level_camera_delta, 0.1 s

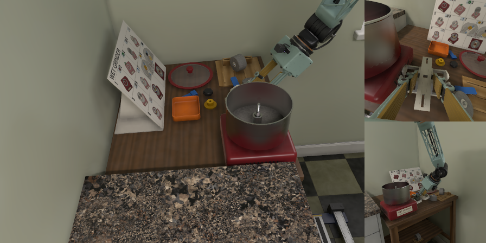R 184 774 925, -68 72 -12, -19 -1 98, 51. Camera 850, -7 69 72, 100 10 0

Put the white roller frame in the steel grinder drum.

R500444500499499500487
